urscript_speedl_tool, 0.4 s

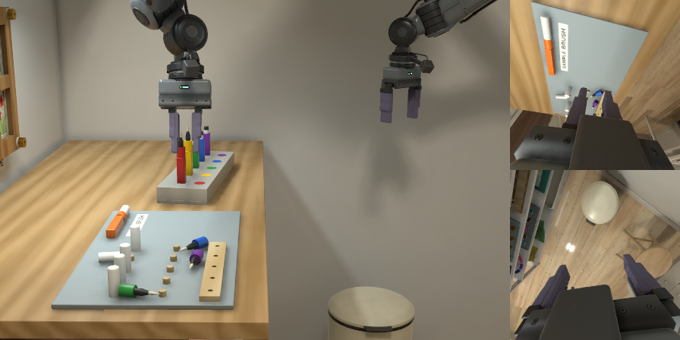R 367 297 1733, 0 100 0, 77 0 64, 94. L -128 277 1261, 1 96 -29, 100 0 3, 29. Base. Camera 437, 0 25 97, 100 0 0

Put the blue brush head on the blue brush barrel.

speedl(in_tool([0.000, 0.000, 0.000, 0.00, 0.00, 0.00]), a=5) # right
rq_move(0) # right
speedl(in_tool([-0.049, 0.010, 0.037, -0.22, -0.06, -0.68]), a=5) # left
rq_move(177) # left
set_base([0.000, 0.000, 0.000])
